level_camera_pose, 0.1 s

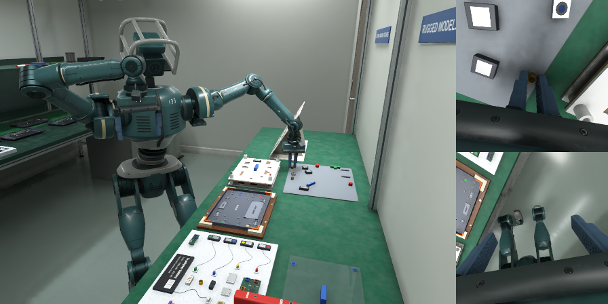R -278 271 978, 0 100 0, -88 0 -48, 110. L 334 593 1540, 0 100 0, -100 0 1, 12. Base. Camera 616, 0 32 95, 100 0 0
R431568494500600500412500452110 L584648635500600500400500501012 B500500500

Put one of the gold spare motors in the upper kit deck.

L583647635500600500400500501000
